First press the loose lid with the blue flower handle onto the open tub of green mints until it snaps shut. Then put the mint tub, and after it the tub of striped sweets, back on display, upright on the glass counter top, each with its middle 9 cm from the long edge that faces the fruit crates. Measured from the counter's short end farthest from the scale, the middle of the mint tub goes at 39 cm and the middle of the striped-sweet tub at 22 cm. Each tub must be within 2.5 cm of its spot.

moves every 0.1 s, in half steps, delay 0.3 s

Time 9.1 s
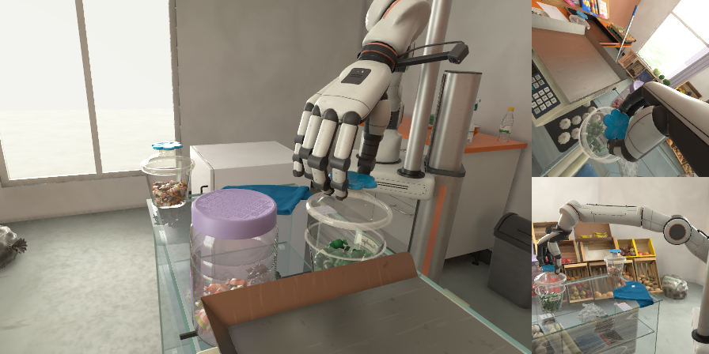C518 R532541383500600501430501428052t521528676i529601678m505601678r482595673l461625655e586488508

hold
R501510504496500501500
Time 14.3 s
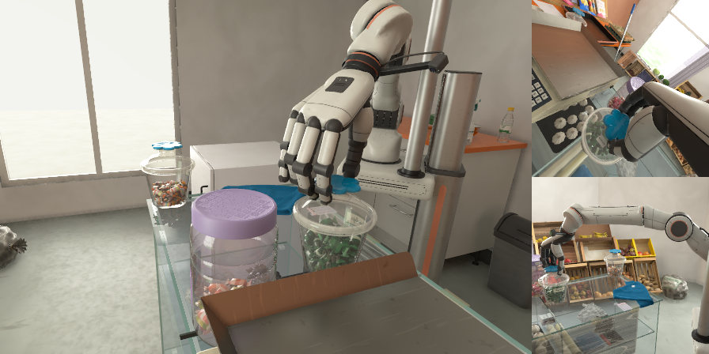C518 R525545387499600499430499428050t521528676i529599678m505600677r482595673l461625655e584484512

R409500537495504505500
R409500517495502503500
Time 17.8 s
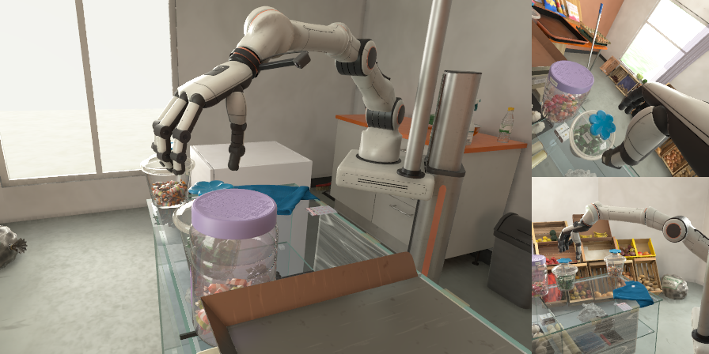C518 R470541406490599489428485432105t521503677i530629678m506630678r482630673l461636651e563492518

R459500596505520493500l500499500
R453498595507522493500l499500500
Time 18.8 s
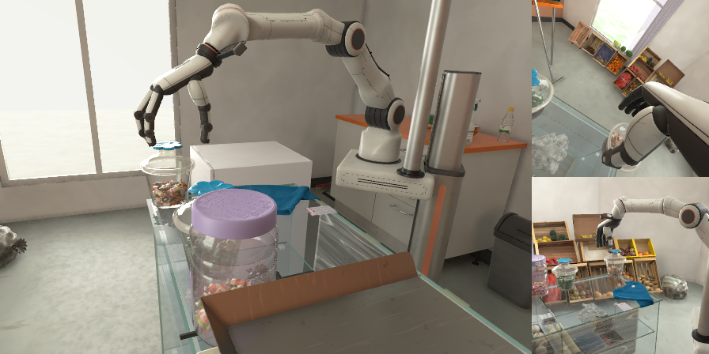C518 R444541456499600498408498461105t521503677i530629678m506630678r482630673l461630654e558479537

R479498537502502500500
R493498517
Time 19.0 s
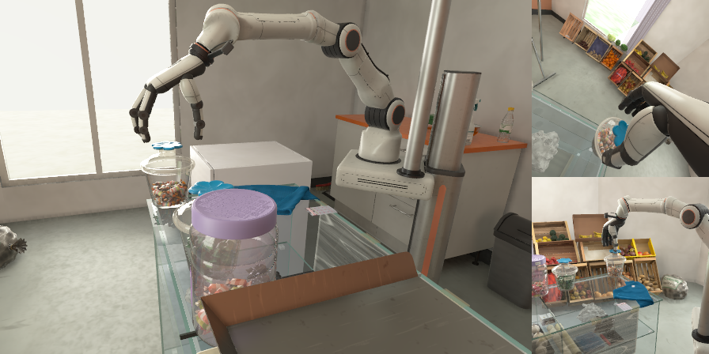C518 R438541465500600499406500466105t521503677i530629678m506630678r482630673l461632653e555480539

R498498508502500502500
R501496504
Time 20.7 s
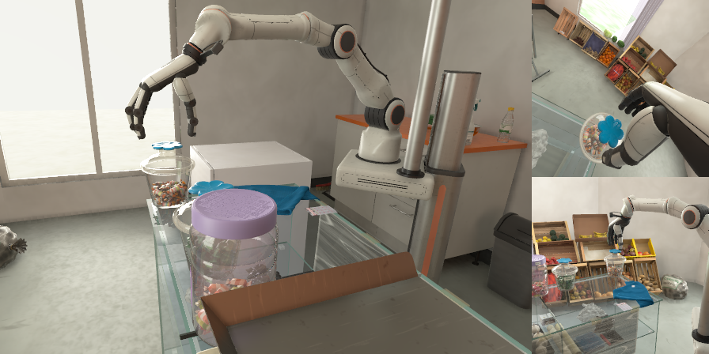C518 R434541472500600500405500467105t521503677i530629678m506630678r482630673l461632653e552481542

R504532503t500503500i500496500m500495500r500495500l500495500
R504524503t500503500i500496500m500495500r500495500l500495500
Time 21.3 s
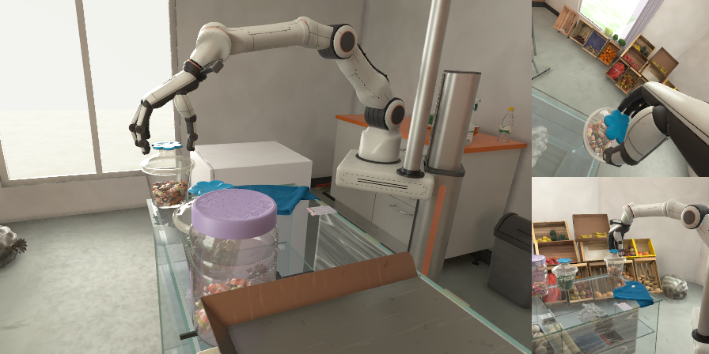C518 R434552472500600500405500467090t521508677i530621678m506619678r482620673l461615655e552481542

Rt500504500i500495500m500495500r500495500l500495500
Rt500504500i500495500m500494500r500495500l500495500
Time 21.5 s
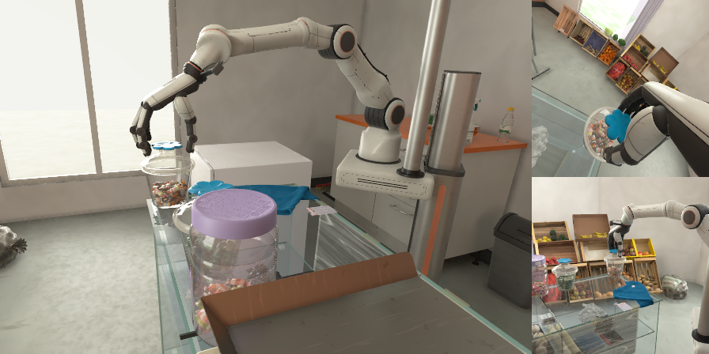C518 R434553472500600500405500467086t521510677i530618678m506616678r482617673l461612655e552481542

Rt500504500i500495500m500494500r500495500l500495500
Rt500505500i500495500m500494500r500495500l500495500
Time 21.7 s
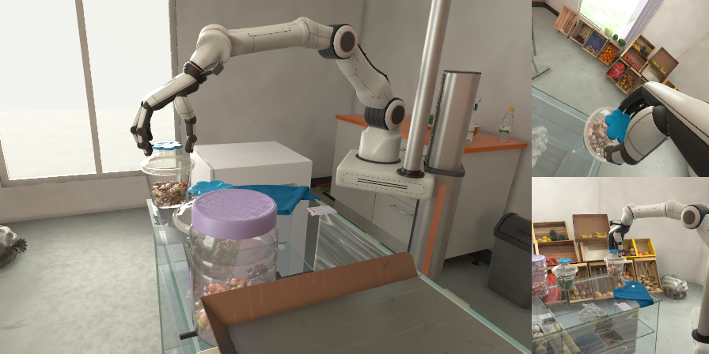C518 R434553472500600500405500467081t521513677i530616678m506613678r482614673l461609655e552481542

Rt500505500i500495500m500494500r500495500l500495500
Rt500506500i500494500m500494500r500494500l500495500
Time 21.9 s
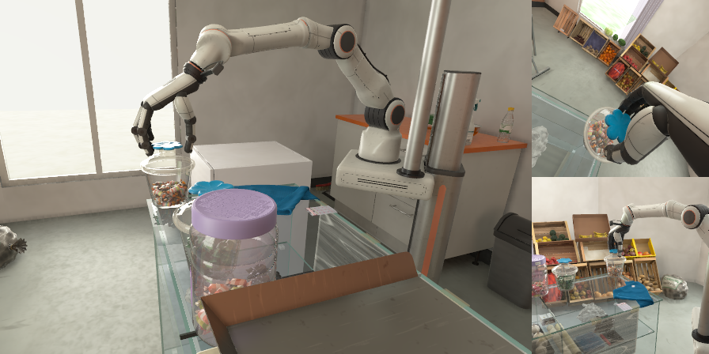C518 R434553472500600500405500467075t521515677i530612678m506609678r482611673l461606655e552481542

Rt500506500i500494500m500494500r500494500l500495500
Rt500506500i500494500m500494500r500494500l500495500
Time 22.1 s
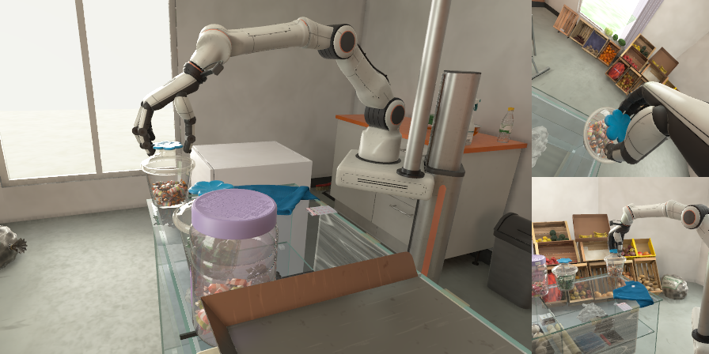C518 R434553472500600500405500467069t521517677i530609678m506606678r482608673l461602655e552481542

Rt500501500i500494500m500500499r500494500l500495500
Rt500505499i500498499m500498498r500495500l500502500
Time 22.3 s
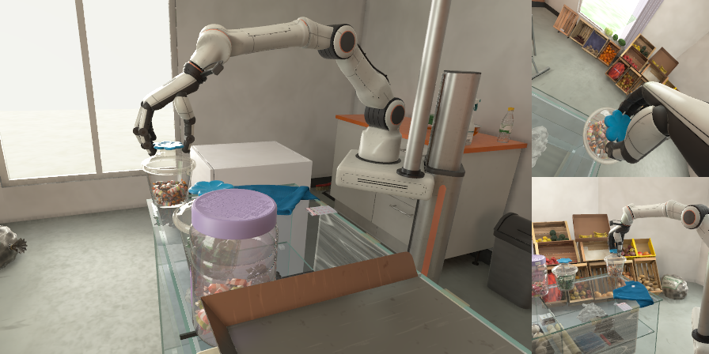C518 R434553472500600500405500467062t521521677i529606678m506603678r482604673l461599655e552481542

Rt501514498i500495499m500496498
Rt502522497i500493498m500494499
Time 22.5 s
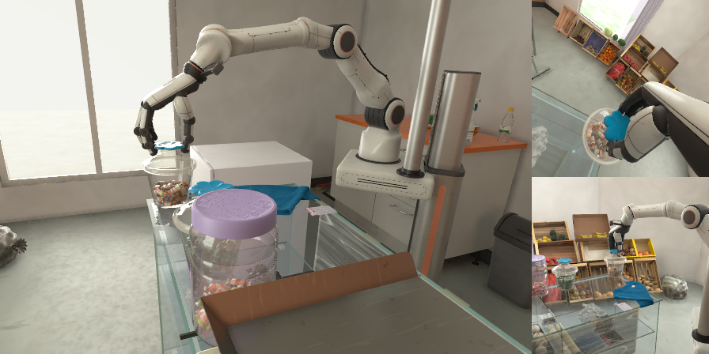C518 R434553472500600500405500467058t521523677i529603678m506601679r482600673l460596655e552481542

R502490502t502522496i500490498m500493498
R502482502i500488498m500491498r500499500l501499500
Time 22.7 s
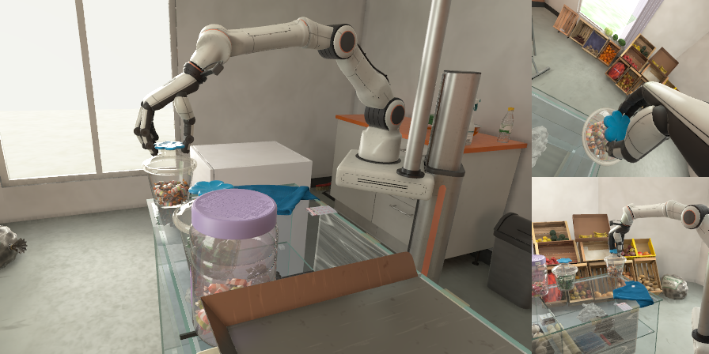C518 R434553472500600500405500468057t521522677i529601678m506601678r482597673l460594655e552481542

R502474500t501520497m500490498
R504470501r500499500
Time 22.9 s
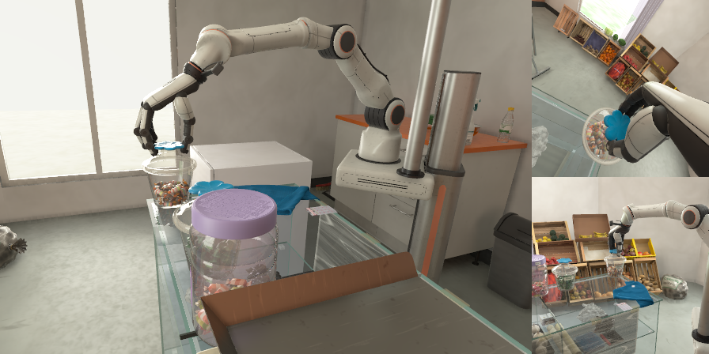C518 R434553472500600500405500467054t522526677i530601678m506601678r482596673l460598655e552481542

R504472501
R504476503
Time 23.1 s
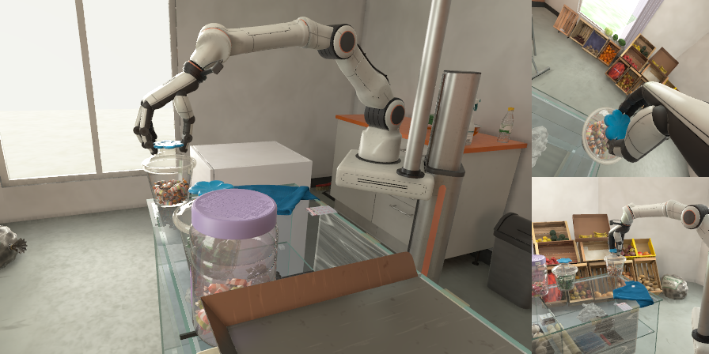C518 R434552472500600500405500467053t522527676i530601678m506601678r482595673l461598655e552481542

R504484503
R502490500
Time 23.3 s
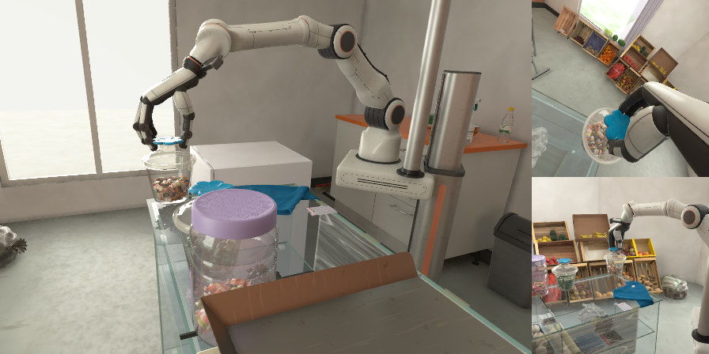C518 R434549472500600500405500468053t522526676i530601678m506601678r482595673l461597655e552481542

R502494500
hold
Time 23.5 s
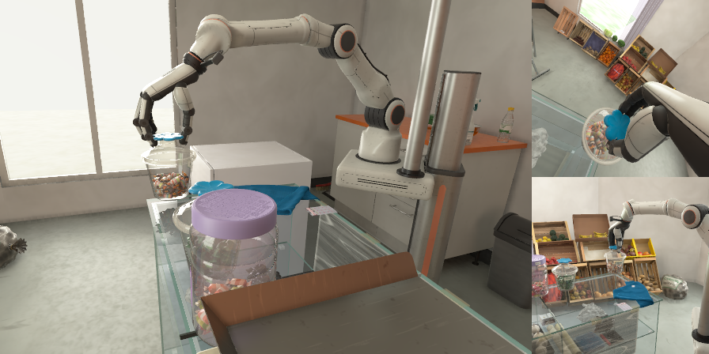C518 R434546472500600500405500468053t522526676i530601678m506600678r482594673l461597655e552481542

hold
R515494485
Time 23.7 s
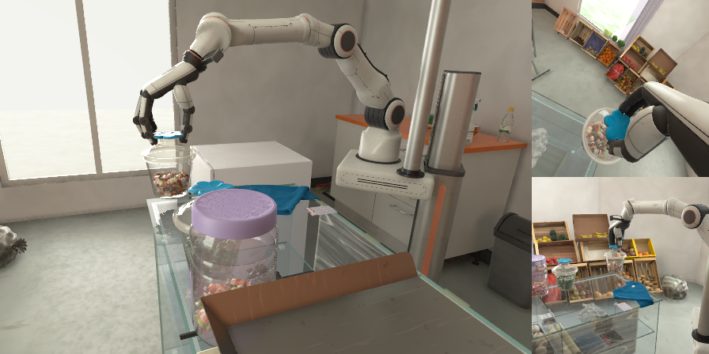C518 R434546472500600500405500468053t521526676i530601678m506600678r482594673l461597655e552481542

R528494463
R543494437
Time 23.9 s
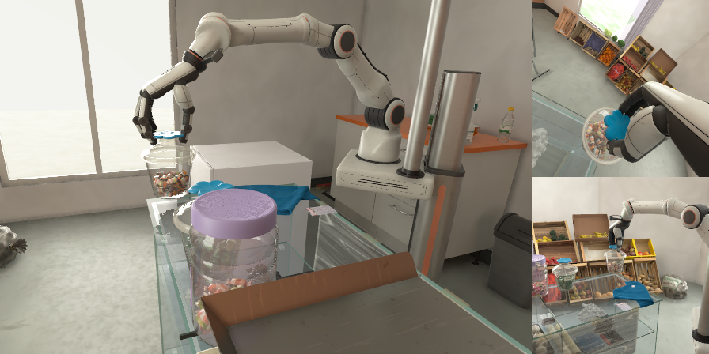C518 R434546472500600500405500467053t521526677i530601678m506600678r482594673l461597655e552481542

R552494420
R558494411500498502500
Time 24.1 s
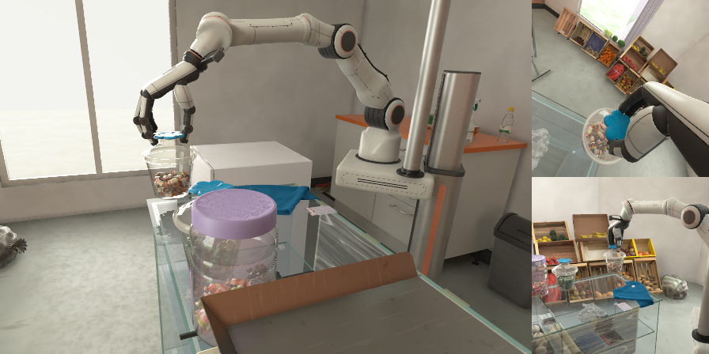C518 R435545470500600500405500468053t521526676i530601678m506600678r482594673l461597655e553481541

R558496409
R558502413500500502500
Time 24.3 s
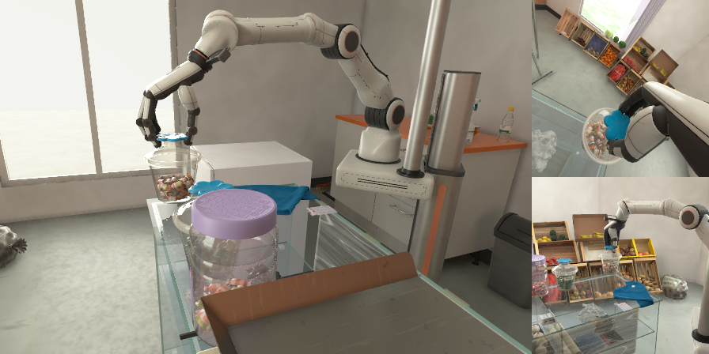C518 R439545464500600500405500468053t521526676i530601678m506600678r482594673l461597655e554481539

R552512422
R540522443
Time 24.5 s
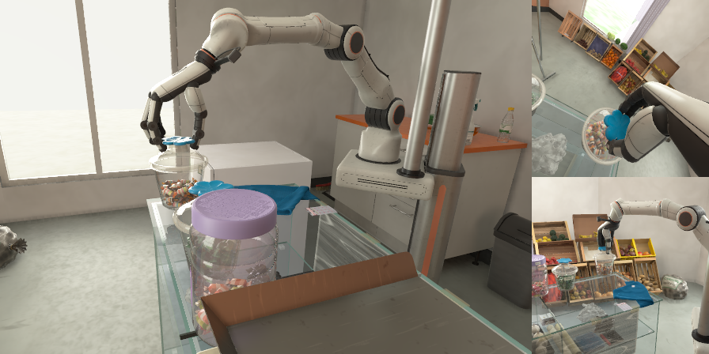C518 R446545452499600500406499467053t521526676i530601678m506600678r482594673l461597655e556482534

R525530468
R513526486
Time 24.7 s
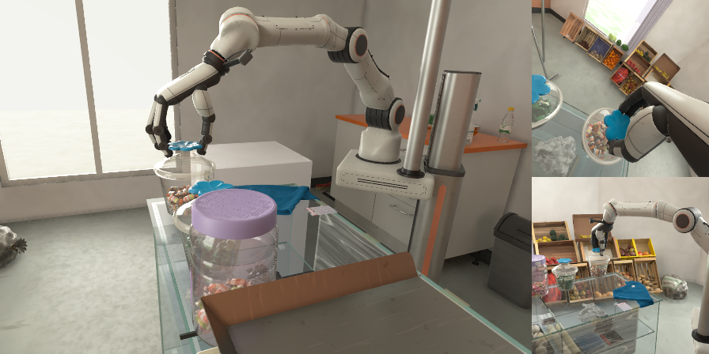C518 R452546442499600500406499467053t521526676i530601678m506600678r482594673l461597655e558484530

R505518495
R504510499
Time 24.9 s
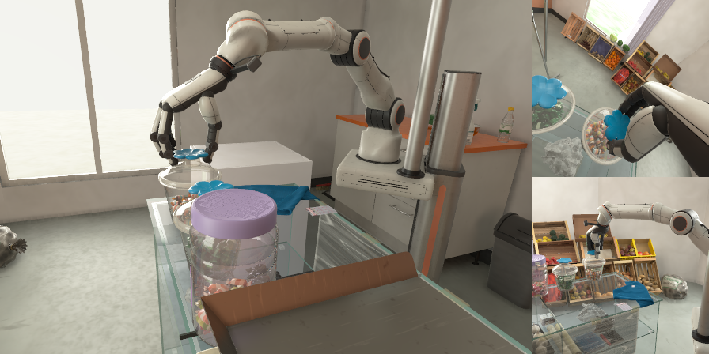C518 R455548437499600500405499467053t521526676i530601678m506600678r482594673l461597655e559486526

hold
hold
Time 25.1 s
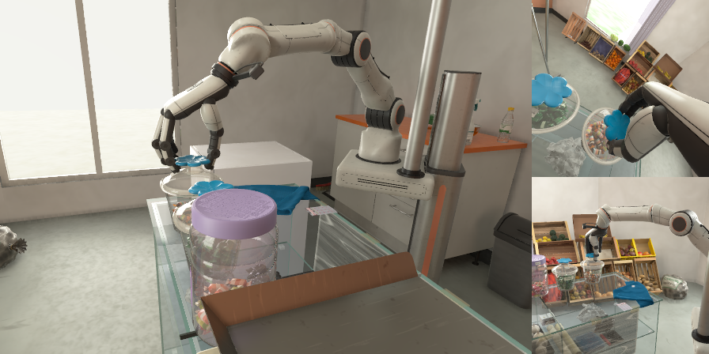C518 R457552435499600500406499467053t521526676i530601678m506600678r482594673l461597655e560487525

hold
R501500504t501515497i500492498m500493498
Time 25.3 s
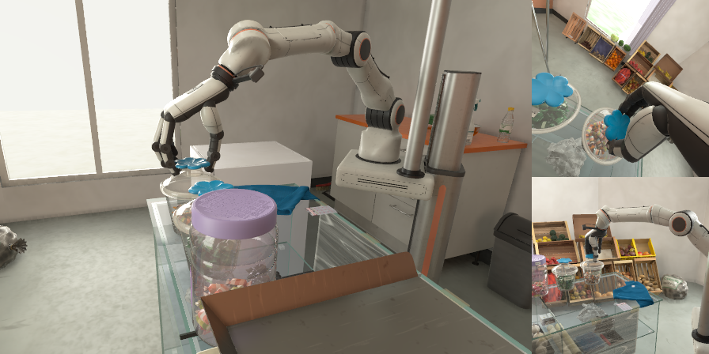C518 R457553435499600500406499467053t521526676i530601678m506600678r482594673l461597655e560487525

R501502506t500505500i500497500m500498500
R501502506t500499500i500501500m500501500r500501500
Rt500499500m500502500r500502500l500502500
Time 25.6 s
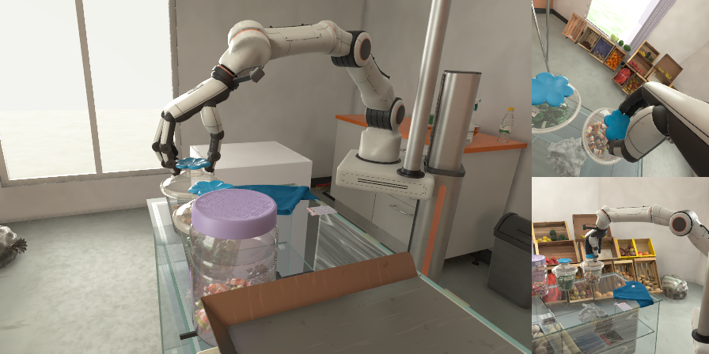C518 R457553435499600500406498467053t521526676i530601678m506600678r482594673l461597655e560487525

Rt500499500i500502500m500502500r500503500l500503500
Rt500498500i500502500m500503500r500503500l500504500
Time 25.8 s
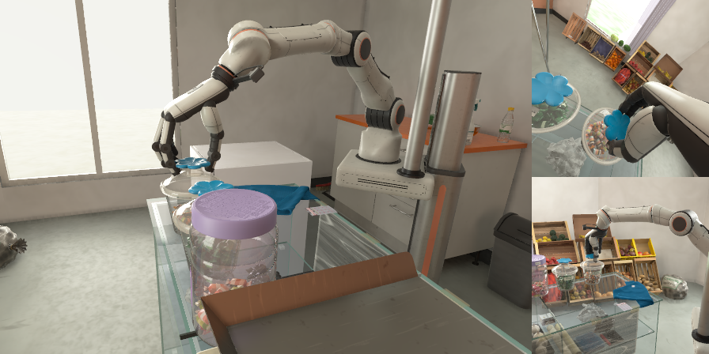C518 R457553435498600500406498467054t521525677i530601678m506600678r482594673l461597655e560486525

Rt500495500i500507500m500508500r500507500l500507500
R502496502t500490500i500512500m500515500r500515500l500515500
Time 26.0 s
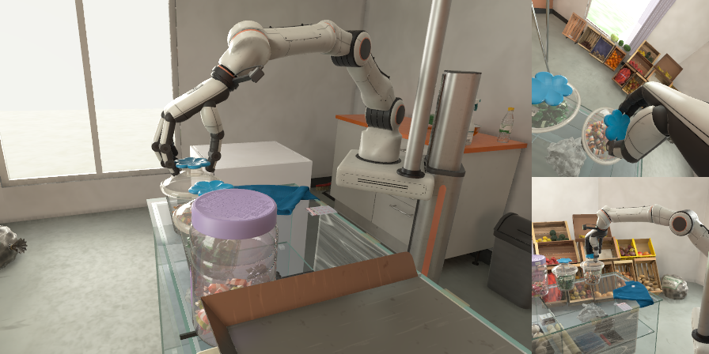C518 R457553435499600500406499467057t521524677i530602678m506602678r482596673l461598655e560486525

R502492502t500487500i500515500m500518500r500521500l500521500
R502488502t500485500i500517500m500517500r500522500l500523499
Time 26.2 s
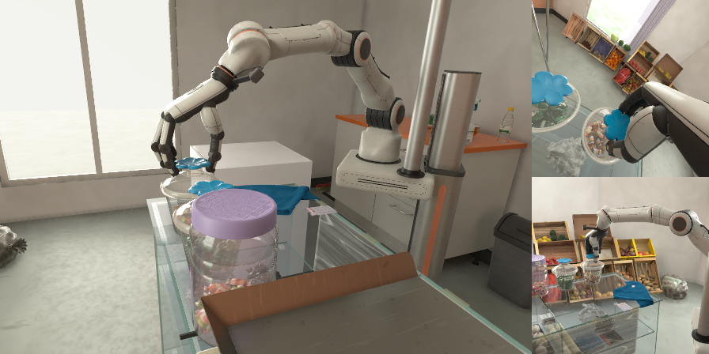C518 R457553435499600500406499467059t521523677i530604678m506603678r482598673l461600655e560486525

R502474500t500484500i500517500m500515500r500520500l500519497
R504458503t500483500i500517500m500515500r500519500l500515495
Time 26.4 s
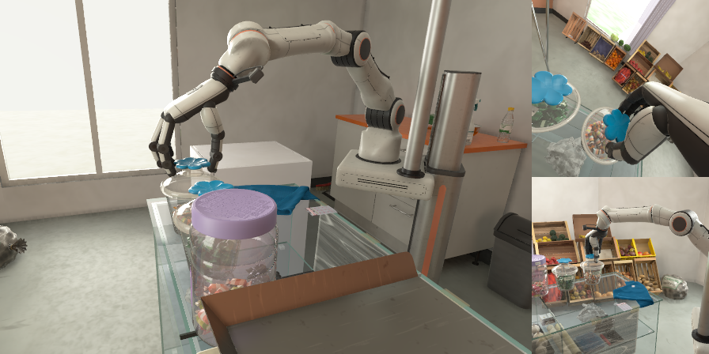C518 R457553435499600500406499467069t521519677i530609678m506610678r482604673l461606655e560487526

R507440505t500486501i500516500m500516500r500517499l500513494
R514426513t500485499i500512500m500517500r500514499l500510495
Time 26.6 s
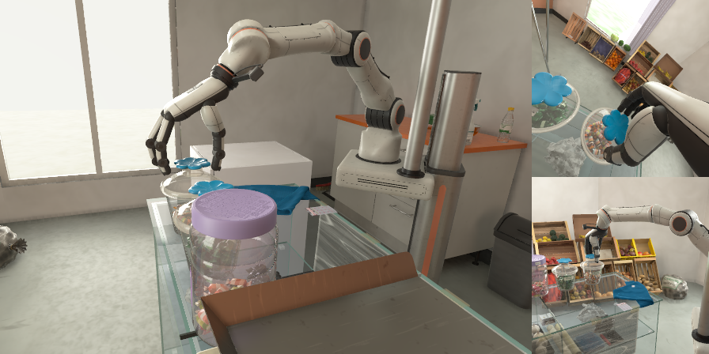C518 R457552435499600500406499467090t521510677i530620678m506622678r482619673l461623655e560486526

R531428528i500507499r500511500l499509495
R550440544i500506498r500508500l499509496
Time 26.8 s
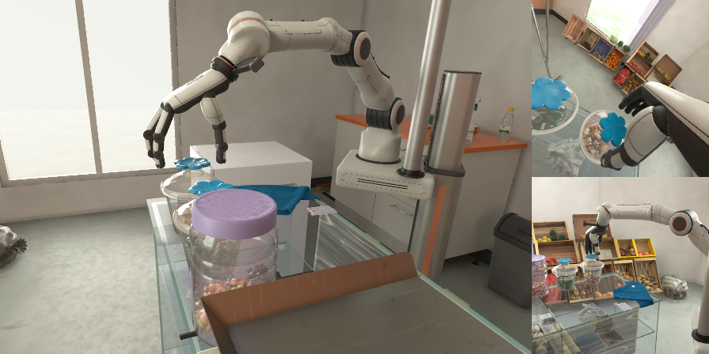C518 R457547436499600500406499467117t521496677i530634679m506634678r482635673l461634652e560486526

R562450557m500502500l498508496
R567454562i500504499
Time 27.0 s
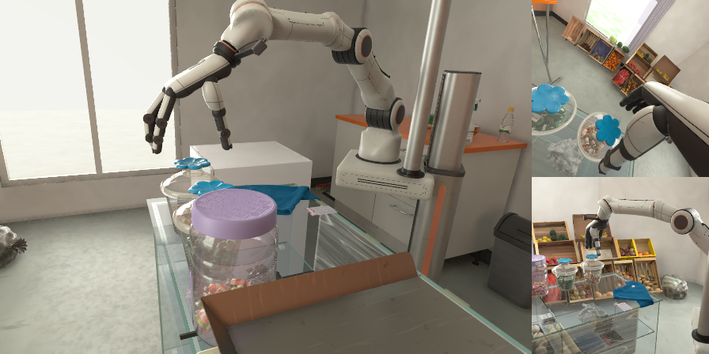C518 R458538437499600499406498467135t521488676i530643678m506645678r482644672l462639650e561484527

R566460560
R561464555
